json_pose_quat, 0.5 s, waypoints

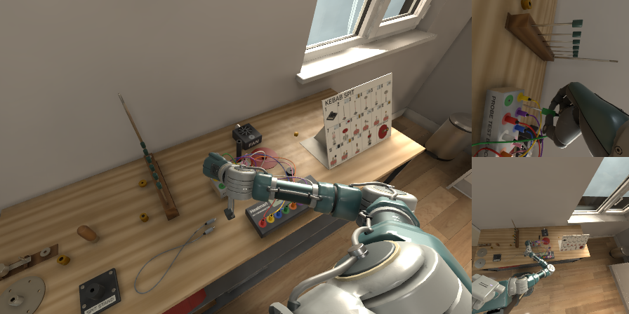R 547 -236 152, 52 -55 -65, 72 70 -1, 2, tips 18 34 107, 19 56 108, 6 45 63, -10 43 55, -22 42 51. Base. Camera 120 -44 740, 57 -33 -76, -51 -86 0
{"arm": {"position": [0.547, -0.236, 0.152], "rotation": [0.384, 0.352, 0.837, -0.169], "gripper": 0.002, "thumb": [0.018, 0.034, 0.107], "index": [0.019, 0.056, 0.108], "middle": [0.006, 0.045, 0.063], "ring": [-0.010, 0.043, 0.055], "little": [-0.022, 0.042, 0.051]}, "base": [0.000, 0.000, 0.000]}

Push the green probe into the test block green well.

{"arm": {"position": [0.551, -0.239, 0.125], "rotation": [0.391, 0.346, 0.836, -0.167], "gripper": 0.000, "thumb": [0.019, 0.042, 0.103], "index": [0.020, 0.048, 0.103], "ring": [-0.010, 0.044, 0.055], "little": [-0.021, 0.041, 0.051]}}
